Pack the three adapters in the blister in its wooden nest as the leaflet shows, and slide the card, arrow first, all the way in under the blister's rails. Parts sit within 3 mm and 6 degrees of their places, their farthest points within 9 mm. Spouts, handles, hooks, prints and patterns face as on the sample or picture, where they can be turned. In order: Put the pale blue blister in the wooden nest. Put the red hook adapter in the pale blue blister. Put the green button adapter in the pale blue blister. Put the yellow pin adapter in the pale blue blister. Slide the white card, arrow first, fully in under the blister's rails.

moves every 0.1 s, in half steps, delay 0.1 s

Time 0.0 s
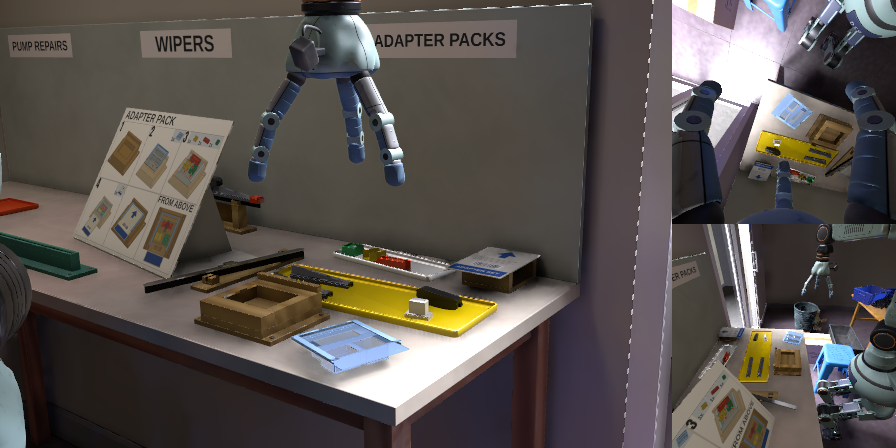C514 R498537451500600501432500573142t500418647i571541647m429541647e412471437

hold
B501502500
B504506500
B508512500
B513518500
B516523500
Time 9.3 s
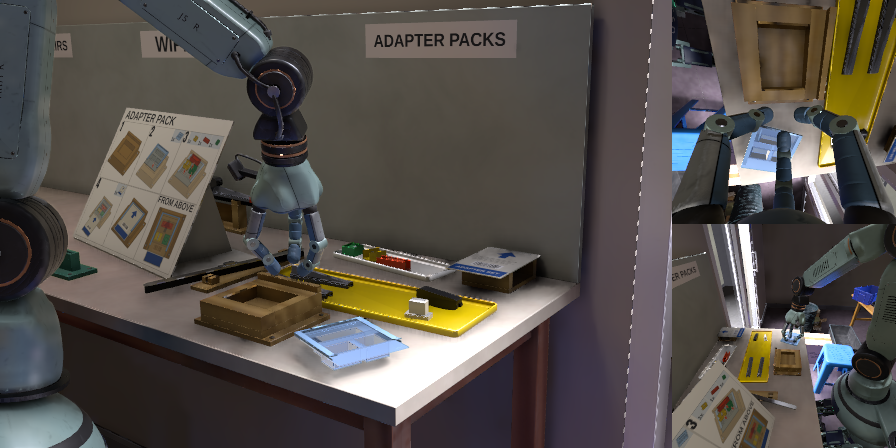C514 R483580506500598520591492541029t500477646i519511647m481511647e408471491

R563508438497438496500
R562512439495438497500
R555518445495442497500
R540528460497458496500
R527540473499476497500
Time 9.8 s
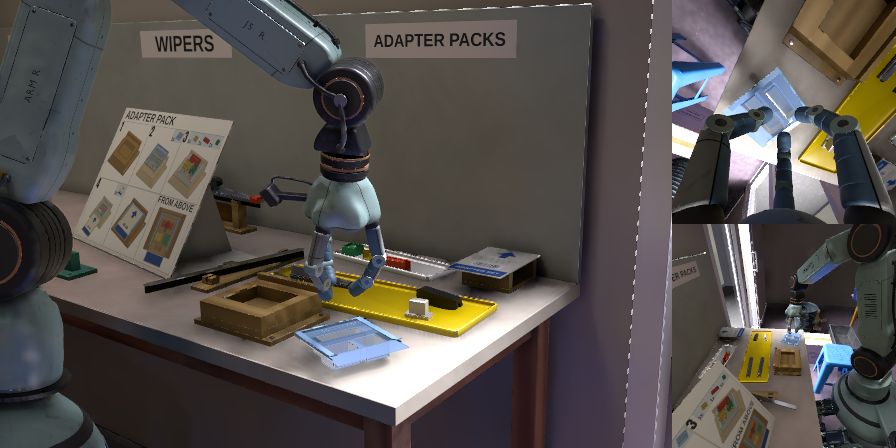C514 R499584490492599515556492582030t500477646i519512647m480511647e428475490

R513544487498490499500
R504538496
R500522500
hold
hold
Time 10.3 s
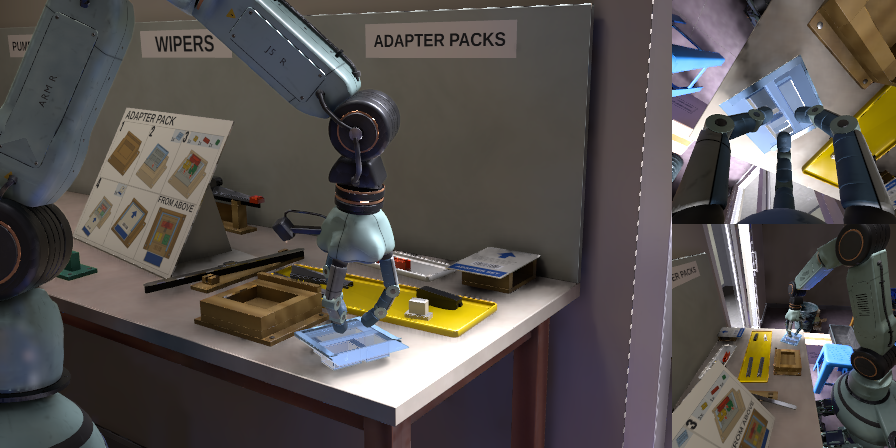C514 R501593487492599513550492586030t500477646i519512647m480511647e437479489

hold
R499512502
R500522500
R500528500
R500530500501498498500
R500528500
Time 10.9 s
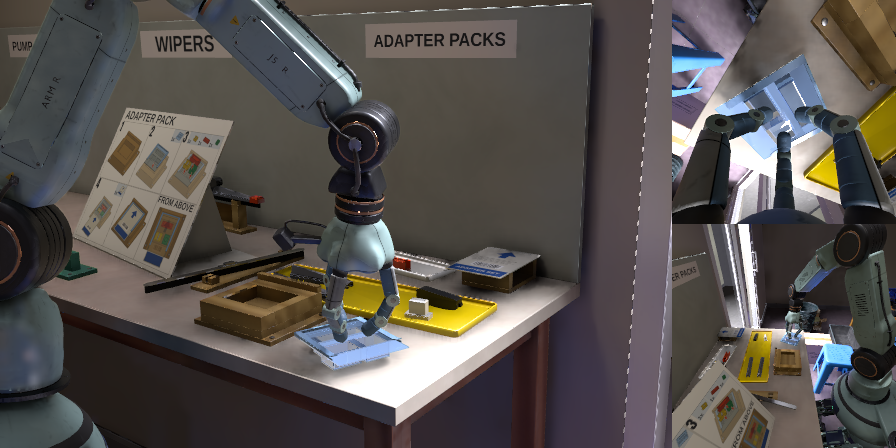C514 R501597487492599513550492586030t500477646i519512647m480511647e439480489

R500524500
hold
R500504500
Ri501500500
hold
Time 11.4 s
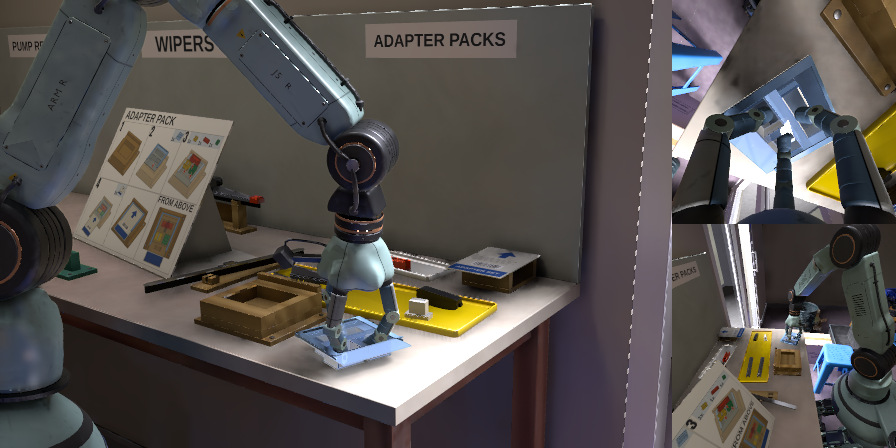C514 R501602487493599514549492587030t500477646i519512647m481511647e442481489

Rt500505500i496497500m504497500
Rt500510500
Rt500505500i500499500m504497500
Rt500505500i501501500m505498500
Rt500501499i498499499m501500499
Rt500504498i493496497m505498497
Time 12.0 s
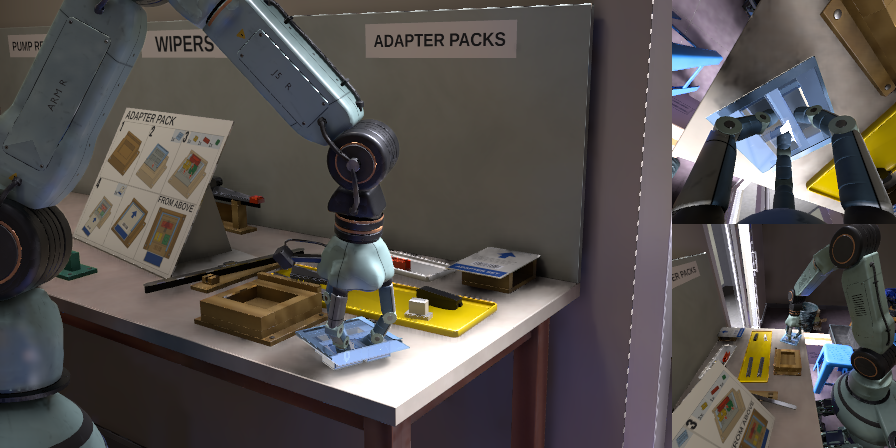C514 R501602487493599514549492587020t500484647i519511647m485508647e442481489

Rt500504498i491495497m505497497
hold
hold
R498486499m505499498
R498470499
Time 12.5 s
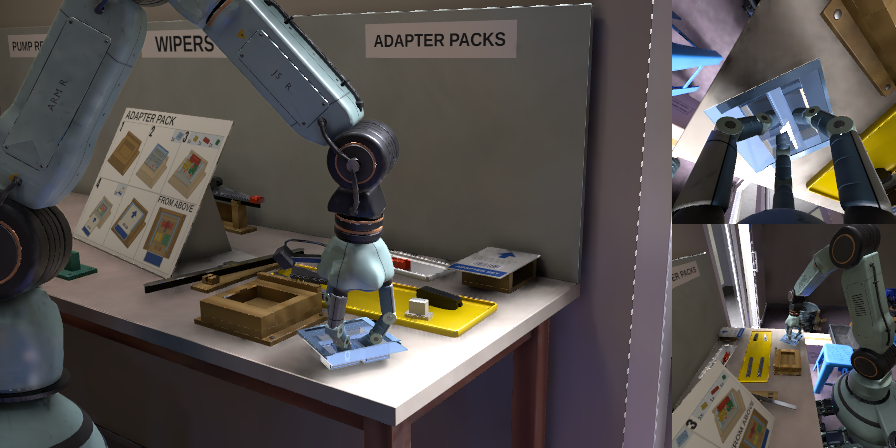C514 R501602487492599514549492587017t500486646i517510647m486507645e442481489

R500464500
R500468500
R500482500
R500494500
hold
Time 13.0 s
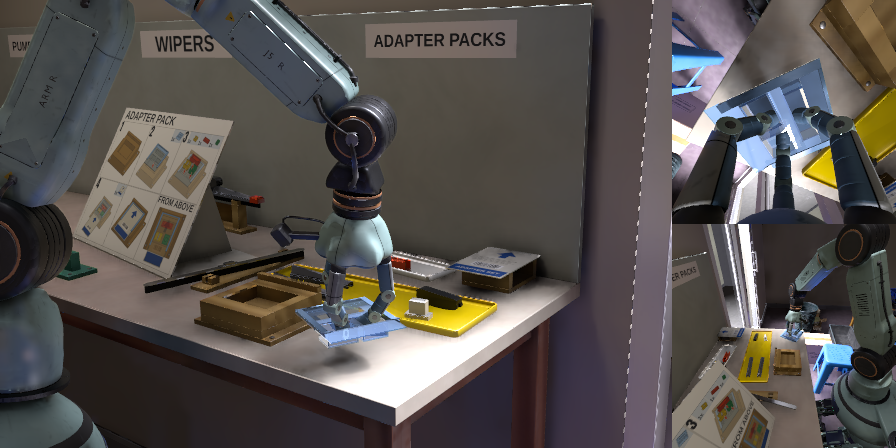C514 R501595487493599514549492587017t500486646i517510647m486507645e437479489

Rm505500499
R500496500
R500482500
R499468502
R491458509499504502500
R485458517499512502500i493495497m505500498
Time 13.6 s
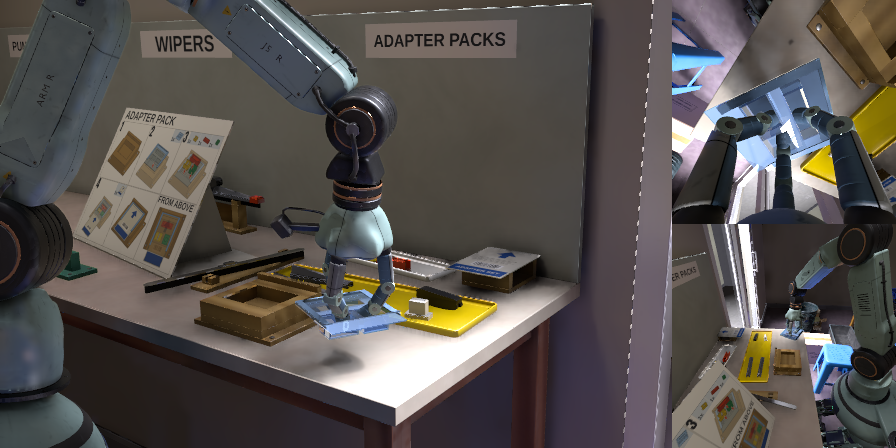C514 R501591487493599514549492587017t500486646i517510647m486507646e435478489

R475468528502526501500
R464482536504538502500
R456492543505546503500
R452498550505550503500
R451500553503550504500
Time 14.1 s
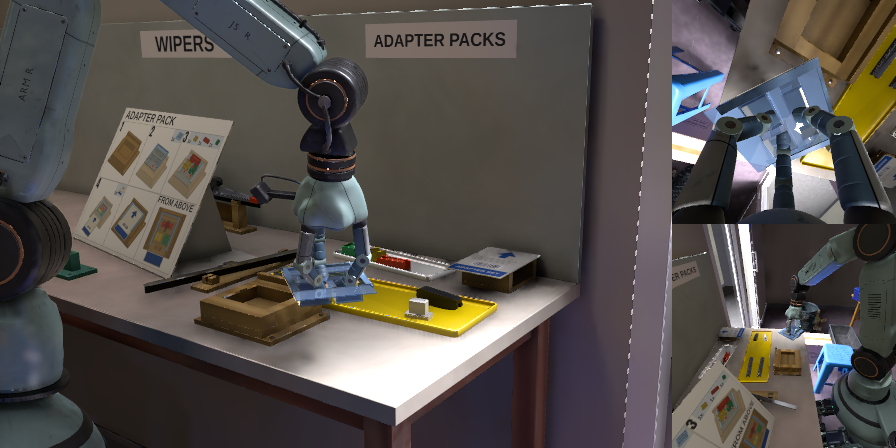C514 R495584494495598517568491573017t500486646i517509647m487507646e423474491

R449500553503548504500
R450500551505548503500
R451500552505550503500
R451500552503550504500
R452500550503548504500
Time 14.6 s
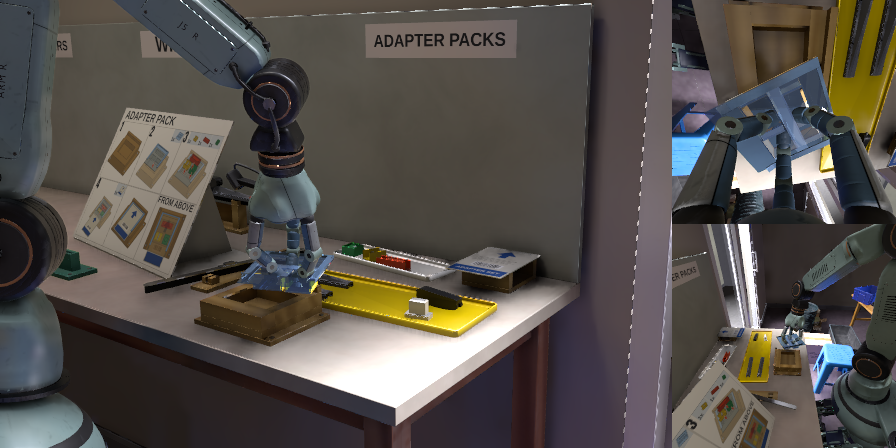C514 R481584509502598521593491534017t500486646i517509647m487507646e408471490

R462504539504540502500
R473510527504532502500
R485518517504518502500
R491524509
R496518504
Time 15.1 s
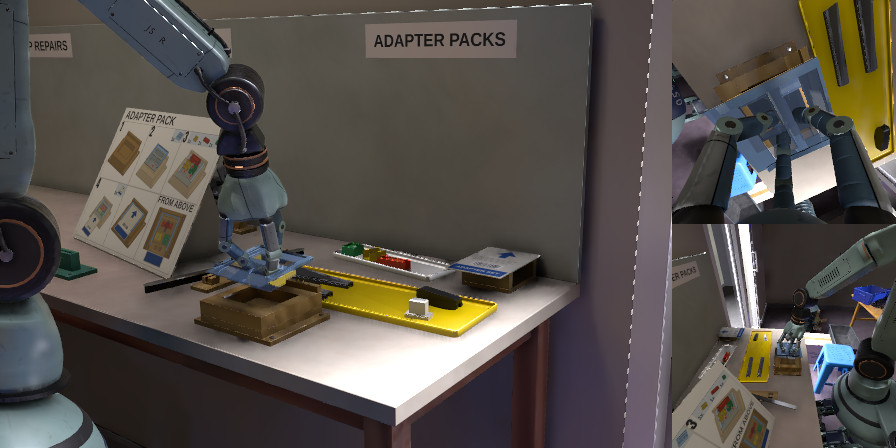C514 R471586520508597522600493497017t500486646i517509647m487507646e400470487

hold
R500500500
hold
hold
R498504499500502500500
R496508498497504501500i492496496m504501499
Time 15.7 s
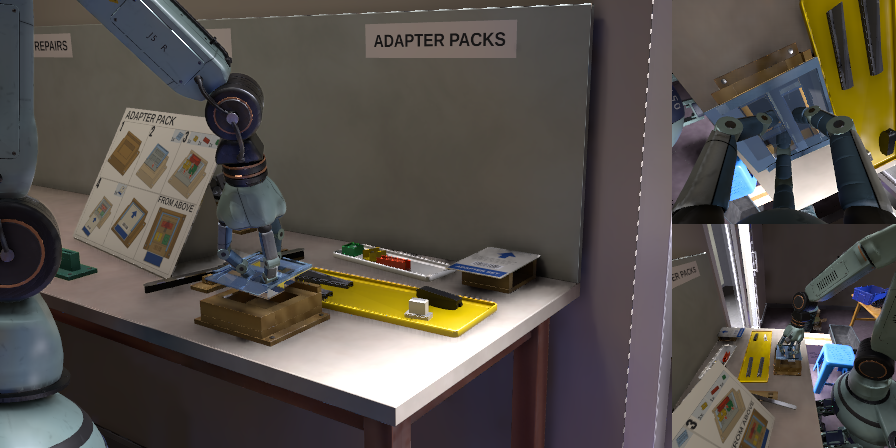C514 R470588520507597522600493497017t500486646i517509647m487507646e402470488

R496510498497506501500
R498508499
R499510497
R501510498
R501506498
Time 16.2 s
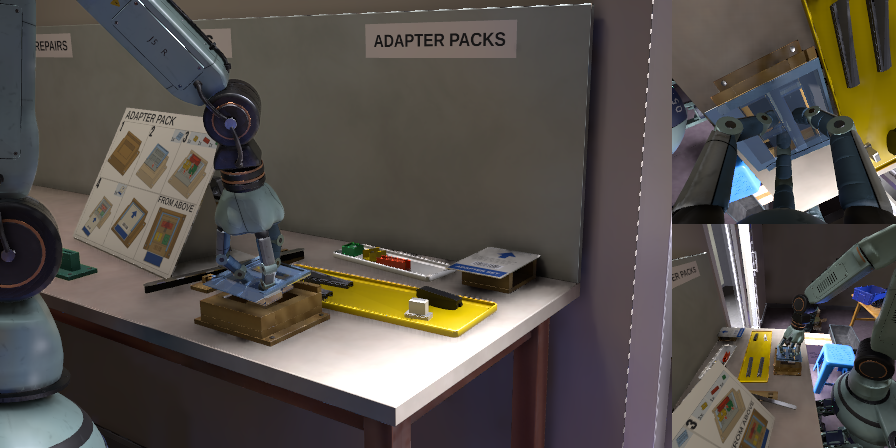C514 R470590520508597521600493494017t500486646i517509647m487507646e403470488

R500504496498502499500
R500508496494502499500
R501514503491500500500
R502518505491500500500
R501520503491500500500
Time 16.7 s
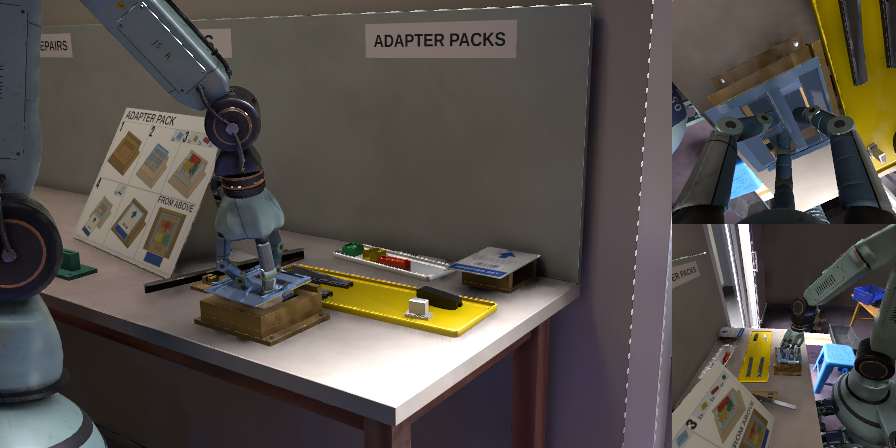C514 R470593519508598517600493493016t500486646i517509647m487507646e405471488

R499516502
R500512500
R500506500
R500502500
hold
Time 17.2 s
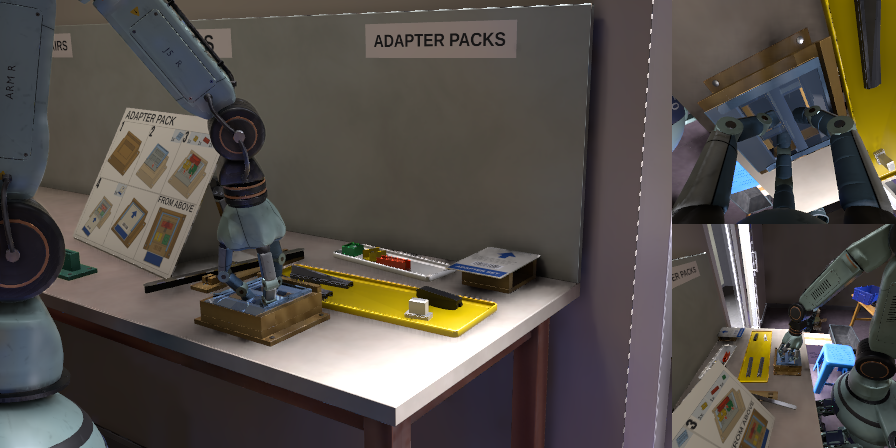C514 R470597520508599513600493494016t500486646i517509647m487507646e409471490

hold
R498500499t500501500i495498498m502500499
R497500496t500499500i499500500m500499500
R499498497t500498500i502501500m498501500
R500492500t500496500i503502500m497502500
R500480500496500503500m497502500
R500466500493500505500
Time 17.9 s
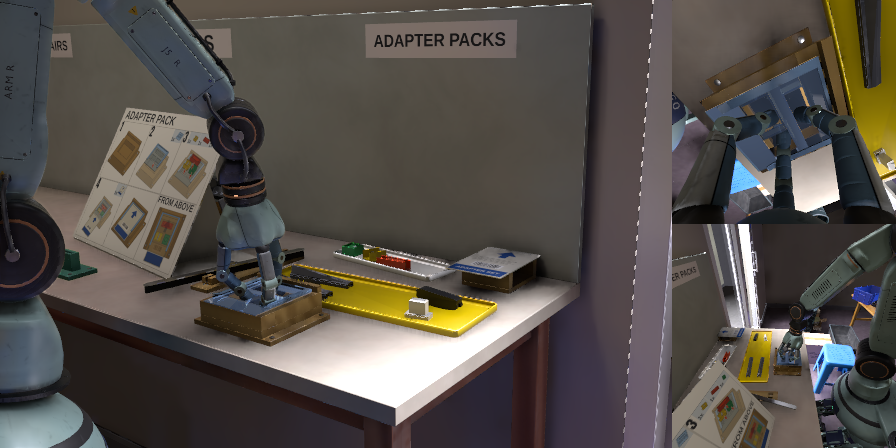C514 R470596519508599513600493494021t500484646i519511647m485508646e408471489

R502454501486500511500t500498500i498499499m498502500
R502452501482500513500t500498500
R502470501487500509500t500498501i498499500
R500490500
hold
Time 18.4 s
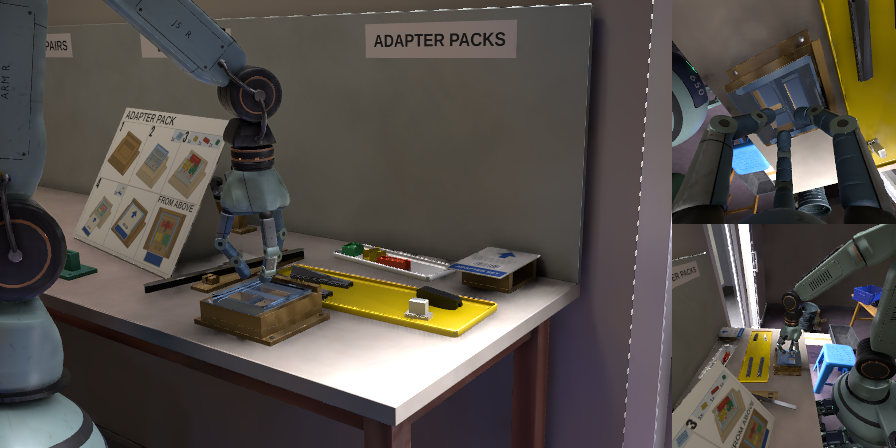C514 R469586519500600502600500494025t500480646i519511646m483510646e406471488

Rt500499500m499500501
hold
Rt500491503i507504503m492505503
Rt500475505i524514505m476514505
Rt500456504i540524503m460523503
Rt500452497i543525497m458524497
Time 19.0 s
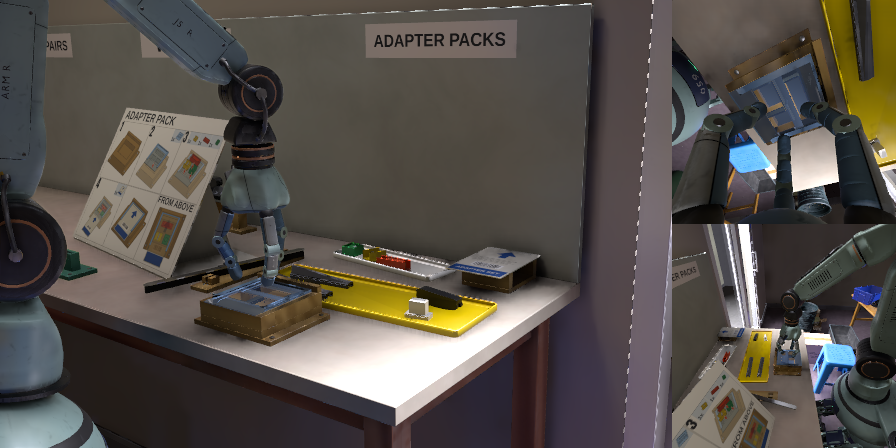C514 R469586519500600502600500494060t500462651i533519651m467519651e406471488

Rt500467495i531518494m469518494
Rt500481495
Rm493504498
hold
hold
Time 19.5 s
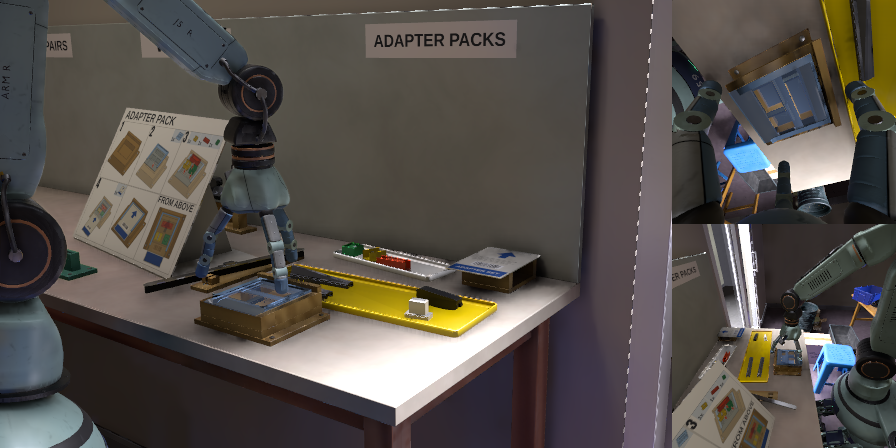C514 R469586519500600502600500494142t500418647i570541647m429541647e406471488

R513500513t500506500i495497500m505497500
R528502530500502500500t500513500i489494500m510494500
R543504549t500512500i490494500m510494500
R554504561500502500500t500509499i491494499m509495499
R562504567500502500500t500506500i490494500m509495500
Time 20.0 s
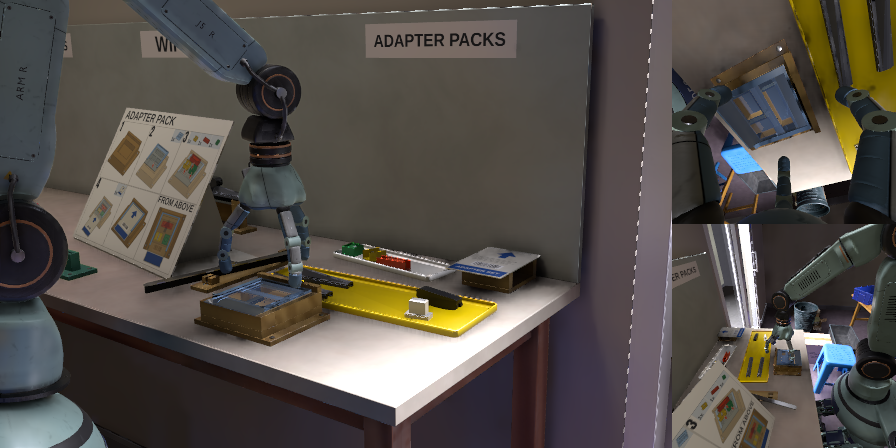C514 R475586525499600502600501493126t500429647i561535647m438536647e413472492

R566506574500502500500t500505500i490494500m510495500
R568506577499502497500t500506500i489494500m510494500
R567506576499502497500t500507500i490494500m510494500
R566506574501502498500t500508500i490494500m510494500
R568506575501504498500t500508500i489494497m510494499
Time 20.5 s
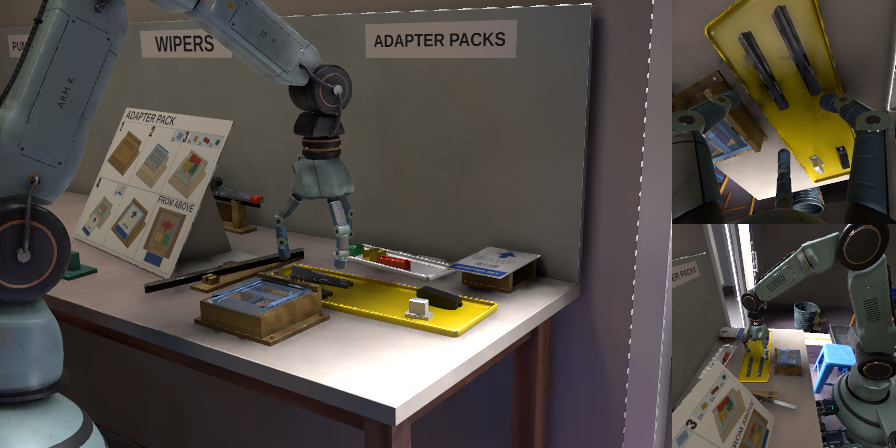C514 R494588547499600500600501491094t500440647i545526647m454527647e431479504

R568504575t500509500i489494493m510494495
R566506574500502500500t500509500i489494488m510494490
R568506575500502500500t500509500i491495489m511494487
R566508574501502498500t500511494i497498494m505497493
R560514568501502498500t500512490i497499497m504498495
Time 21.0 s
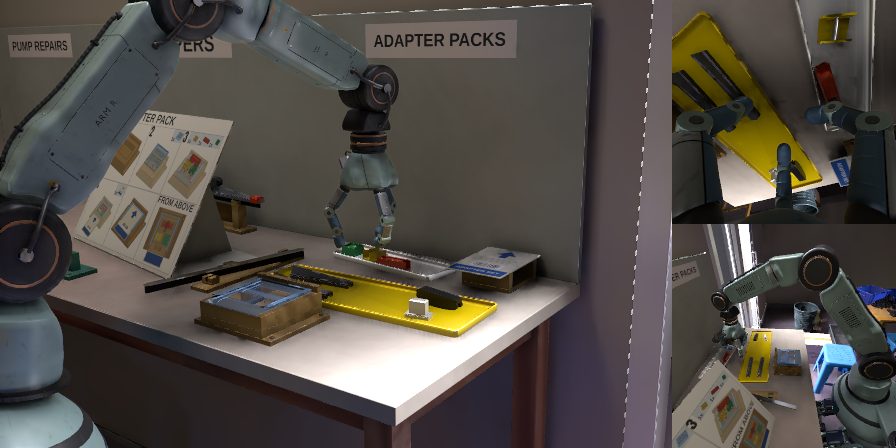C514 R513590568499600500599501489058t500454647i528516634m471517635e447493517

R550520557501502498500t500512488m502499498
R532528534t500510494i497498498m503498498
R513530513t500507500i490494495m510494495
R503518504t500498502i500500501m500499500
R500506500t500500497i502501501m499501501
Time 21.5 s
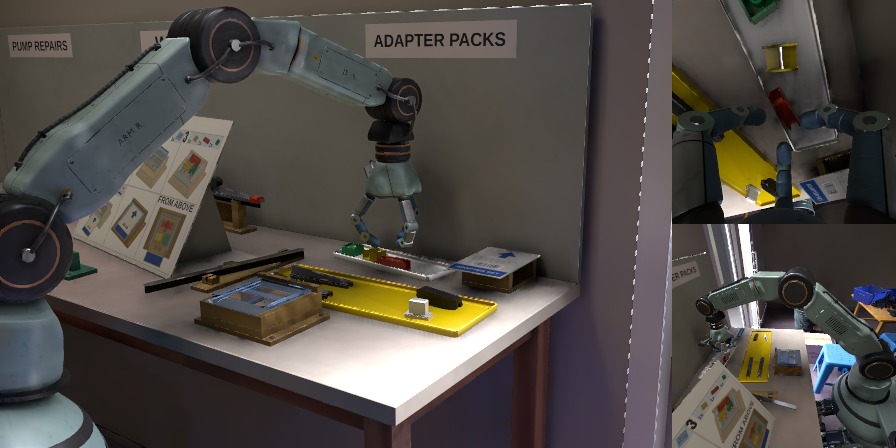C514 R522596578500600500599500487037t500470637i521513630m478513630e457508526

Rt500499496i505503502m495503502
Rt500501497
R500502500
R498514499
R496526498
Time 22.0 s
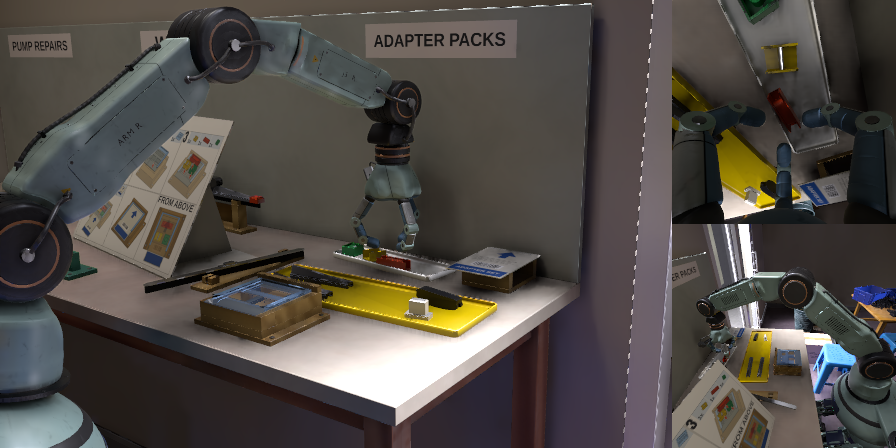C514 R522597578500600500599500487045t500469633i526515632m474515632e457508526

R496530498
R498528499
R498516499
hold
R500500500
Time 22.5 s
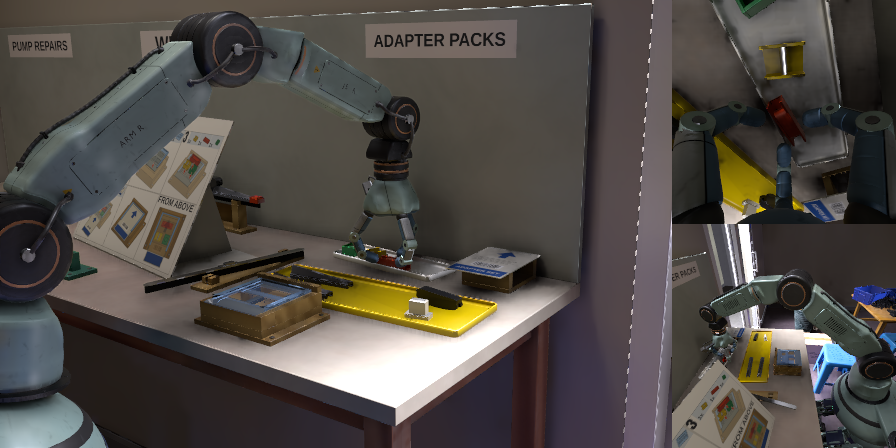C514 R521603578500600500599500487045t500469633i526515632m474515632e457509527

hold
Rt500504499i495497500m505497500
Rt500510499i490494500m510494500
Rt500513500i490494500m510494500
Rt500501500i500499500m501500500
Rt500501499i498498498m503499498
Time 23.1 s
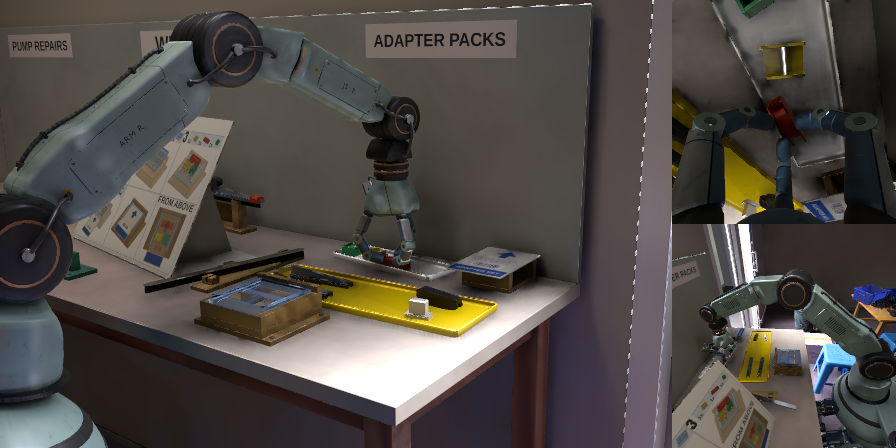C514 R521603578500600500599500487025t500480633i518510633m482510633e457509527

Rt500501498i497498497m503498497
Ri495498498
Rm503498499
Rt500502500
Ri497498499
